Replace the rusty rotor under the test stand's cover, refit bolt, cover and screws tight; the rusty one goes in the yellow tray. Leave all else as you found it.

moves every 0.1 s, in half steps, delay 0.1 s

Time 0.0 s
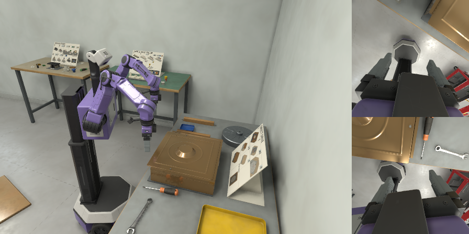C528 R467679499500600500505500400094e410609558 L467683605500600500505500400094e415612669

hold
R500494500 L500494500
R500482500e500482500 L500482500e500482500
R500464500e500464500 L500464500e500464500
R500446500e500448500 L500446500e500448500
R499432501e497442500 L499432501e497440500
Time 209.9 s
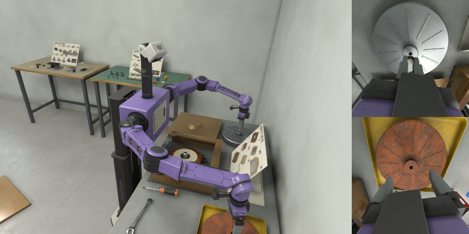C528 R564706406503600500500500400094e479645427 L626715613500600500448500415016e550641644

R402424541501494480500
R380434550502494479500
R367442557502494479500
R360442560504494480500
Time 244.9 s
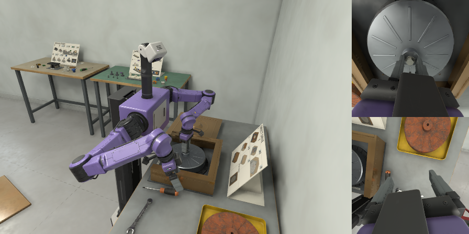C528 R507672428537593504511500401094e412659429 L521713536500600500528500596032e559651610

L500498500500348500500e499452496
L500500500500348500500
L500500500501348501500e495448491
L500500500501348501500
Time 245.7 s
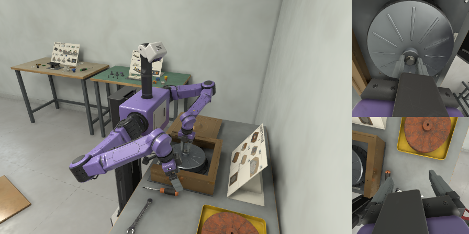C528 R507672428537593504511500401094e412659429 L521713536500600500405500530032e558637608

L500500500500350500500
L500498500499348501500e482446489
L501500501500348503500
L499500501500348503500e477444486
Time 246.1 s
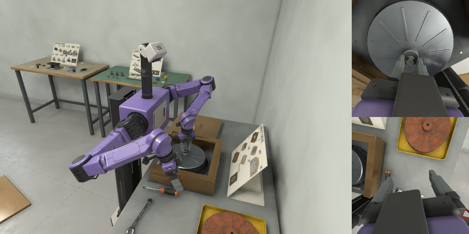C528 R507672428537593504511500401094e412659429 L521713536500600500413500450032e556628606

L500500500501348501500e474442483
L500498500500350500500
L500498500500364500500e470446482
L500498500500384500500
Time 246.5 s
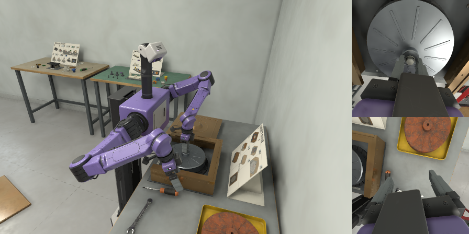C528 R507672428537593504511500401094e412659429 L521713536500600500478500402032e552619603

L501500501500418500500
hold
hold
hold
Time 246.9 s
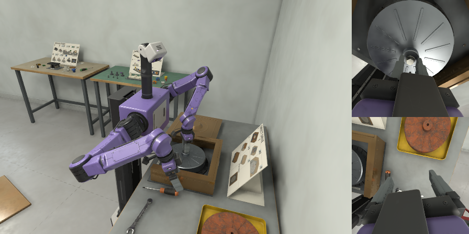C528 R507672428537593504511500401094e412659429 L521713536500600500530500404032e548612601

hold
hold
L499500501500500500468
hold
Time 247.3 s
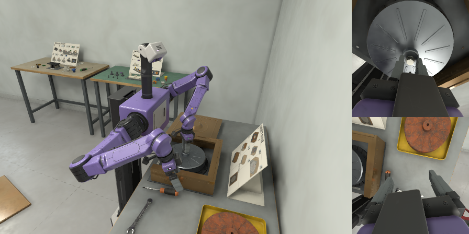C528 R507672428537593504511500401094e412659429 L521713536500600500532500405032e547612601

hold
L500500500
L500500500500502500500
L500500500500522500500e511516506
L500500500500550500500
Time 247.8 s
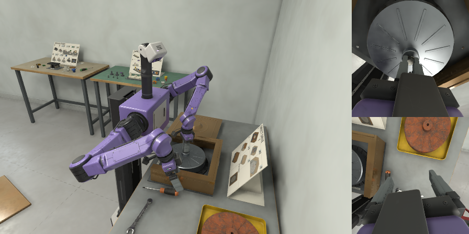C528 R507672428537593504511500401094e412659429 L521713536500600500532500405016e547612601

L500500500500586500500e526542517
L500500500500616500500
L500500500500636500500e532558520
L500500500500646500500
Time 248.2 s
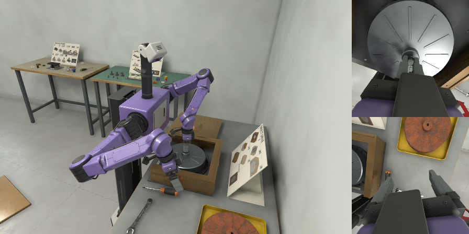C528 R507673428537593504511500401094e412659429 L521713536500600500495500400016e551617603

L500500500500650500500e528562518
L500500500500652500500
L500500500500652500500e523562517
L500500500500652500500
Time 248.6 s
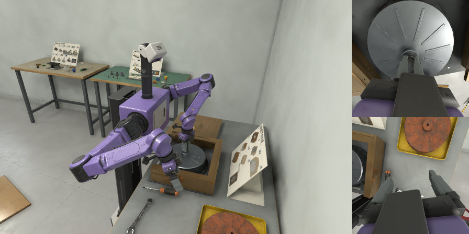C528 R507673428537593504511500401094e412659429 L521713536500600500425500434016e555626606

L500500500499652499500e518560514
L500500500499652499500
L500500500499652499500e514562515
L500500500500652500500
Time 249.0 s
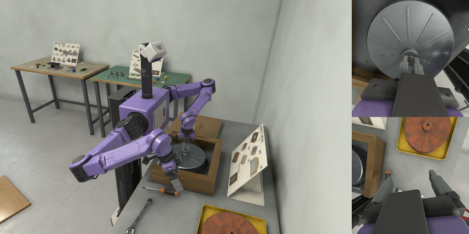C528 R507672428537593504511500401094e412659429 L521713536500600500402500521016e558637608

L500500500500652500500e509560510
L500500500500652500500
L500500500499652499500e504556507
L500500500499652499500
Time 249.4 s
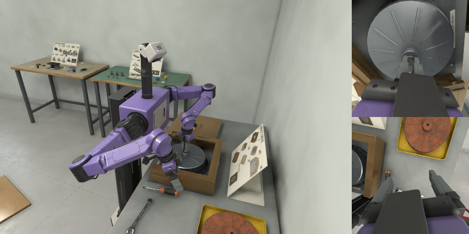C528 R507672428537593504511500401094e412659429 L521713536500600500441499581016e559644609

L501500501500652500500e501556510
L501500501500652500500
L501500501499652501500e497558506
L501500501499652501500
